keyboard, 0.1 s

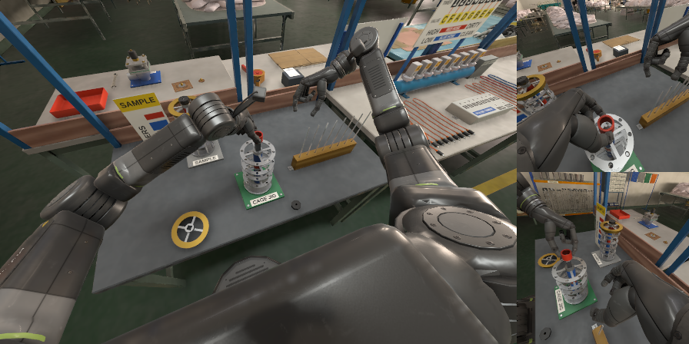R 157 356 504, -20 86 -46, -91 1 41, 29, tips 15 17 125, 15 77 126, 7 44 74, -10 40 66, -21 39 60. L -4 381 409, 49 87 10, 20 0 -98, 15, tips 15 -25 124, 15 -67 126, 6 -44 65, -10 -42 58, -22 -41 53. Base. Head -21 54. Camera 685, 0 82 57, 100 0 0

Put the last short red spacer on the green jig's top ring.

L> f6 x15 middle 0 -1 0
